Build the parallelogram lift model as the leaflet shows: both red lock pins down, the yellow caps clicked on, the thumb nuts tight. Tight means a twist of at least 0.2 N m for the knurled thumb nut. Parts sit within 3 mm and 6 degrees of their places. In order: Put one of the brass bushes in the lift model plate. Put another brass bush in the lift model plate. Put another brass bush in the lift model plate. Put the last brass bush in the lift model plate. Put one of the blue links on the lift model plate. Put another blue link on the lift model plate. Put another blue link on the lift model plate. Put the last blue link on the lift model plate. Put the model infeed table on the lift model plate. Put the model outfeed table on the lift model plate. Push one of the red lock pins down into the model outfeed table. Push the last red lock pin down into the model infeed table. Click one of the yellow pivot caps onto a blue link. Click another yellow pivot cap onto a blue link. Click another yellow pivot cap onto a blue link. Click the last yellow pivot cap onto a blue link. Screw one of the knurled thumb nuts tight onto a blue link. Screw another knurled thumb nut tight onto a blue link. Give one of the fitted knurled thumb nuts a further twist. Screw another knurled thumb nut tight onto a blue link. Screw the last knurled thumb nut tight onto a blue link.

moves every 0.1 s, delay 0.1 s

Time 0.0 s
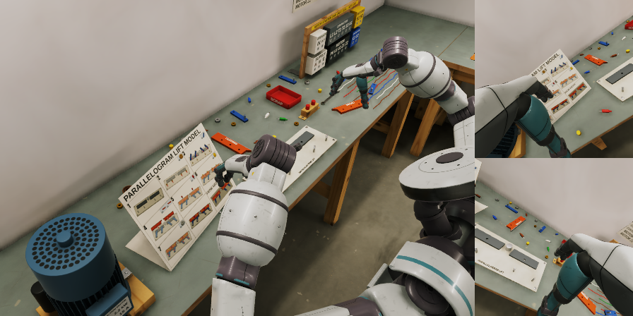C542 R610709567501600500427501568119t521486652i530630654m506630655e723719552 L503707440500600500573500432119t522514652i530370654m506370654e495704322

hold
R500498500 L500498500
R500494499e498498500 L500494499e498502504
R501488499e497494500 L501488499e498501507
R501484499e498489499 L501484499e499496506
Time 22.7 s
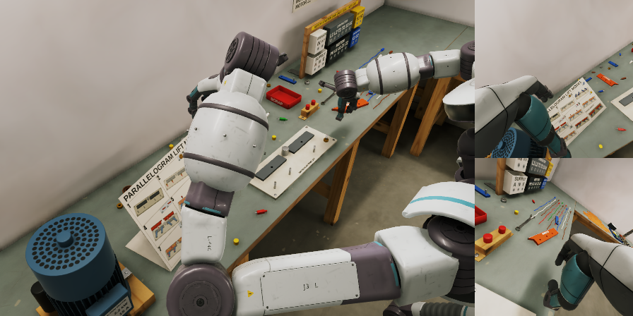C542 R620748596501600499561500579023t525528633i525589635m508554593e709659546 L488645439500600500573500432119t522514652i530370654m506370654e483663336

R546485540501468501500
R546484541501468501500
R546485540501468501500
R543485538501470502500
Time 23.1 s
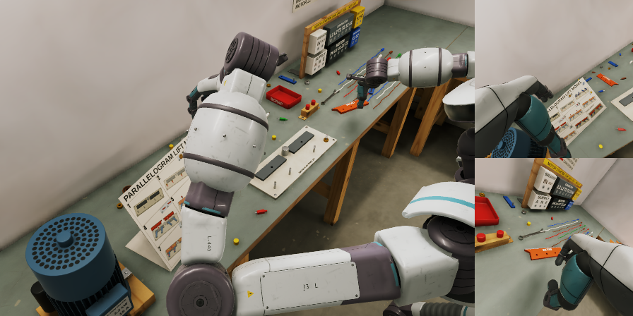C542 R637743610502600499525500597023t525528633i525589635m508554593e734659535 L488645439500600500573500432119t522514652i530370654m506370654e483663336

R538488533501479502500
R531490528501489502500
R521493520500496501500
R512496512
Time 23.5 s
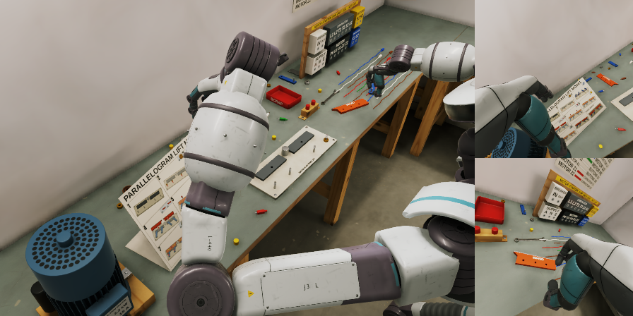C542 R656737626501600500488500599023t525528633i525589635m508554593e746659526 L488645439500600500573500432119t522514652i530370654m506370654e483663336

R505498506
R502499502
hold
hold
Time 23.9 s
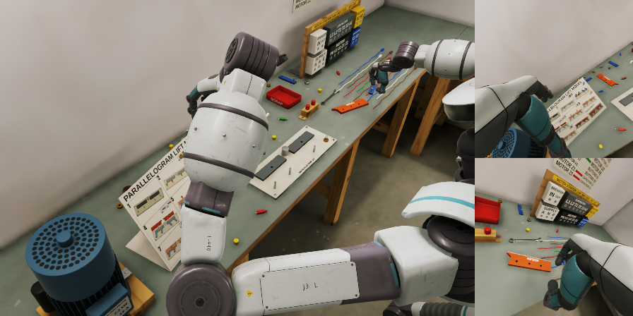C542 R659735629501600500487500599023t525528633i525589635m508554593e747659526 L488645439500600500573500432119t522514652i530370654m506370654e483663336

B500500499
B504502493
B512506481
B521510466
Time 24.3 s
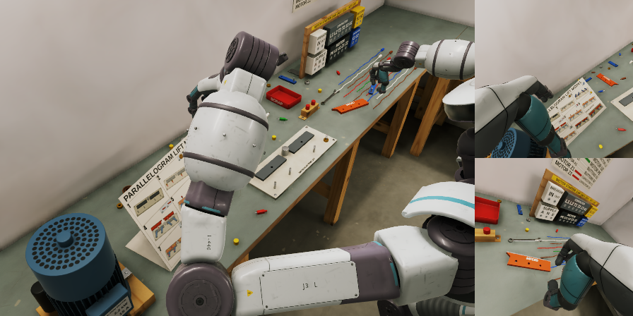C542 R660735629501600500488500599023t525528633i525589635m508554593e747659526 L488645440500600500573500432119t522514652i530370654m506370654e482663337

B529514452
B536517441
B542520432
B545521426
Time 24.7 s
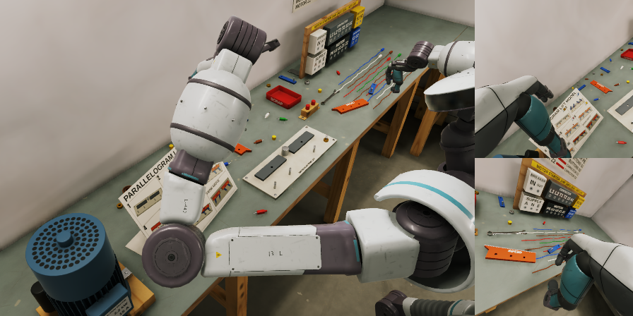C542 R680735630501600500500500600023t525528633i525589635m508554593e754659516 L485645464500600500564500423119t522514652i530370654m506370654e467663362

B547521423
B547521423
B546520426
B542519432
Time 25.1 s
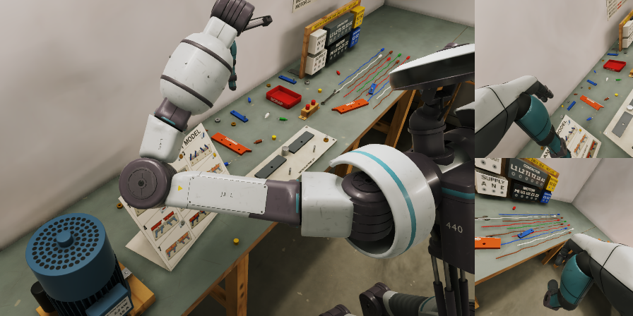C542 R714735625501600500522500598023t525528633i525589635m508554593e761659498 L488645506500600500546500411119t522514652i530370654m506370654e448663411

B536516440
B529514451
B521510464
B513507478
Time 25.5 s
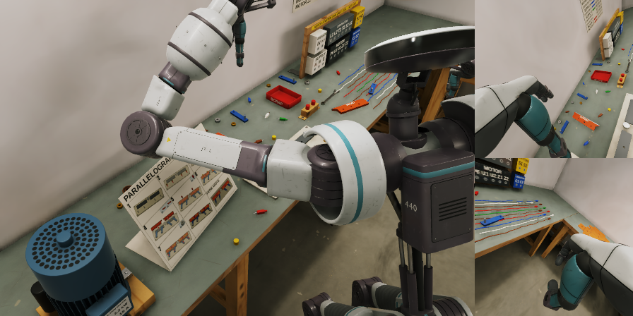C542 R741736616500600499539500592023t525528633i525589635m508554593e764659483 L497646540500600499529499404119t522514652i530370654m506370654e440663453

hold
hold
hold
hold
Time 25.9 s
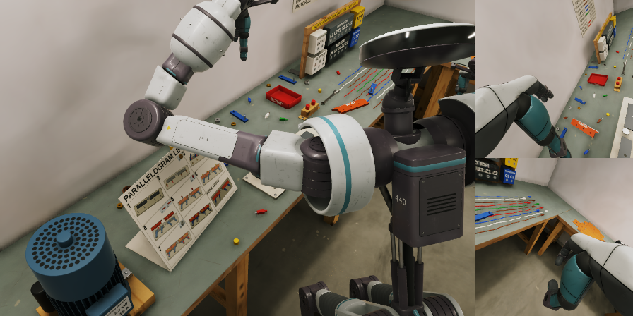C542 R746736614500600499543500590023t525528633i525589635m508554593e765659479 L499645546500600500525500403119t522514652i530370654m506370654e440663462

hold
hold
hold
hold
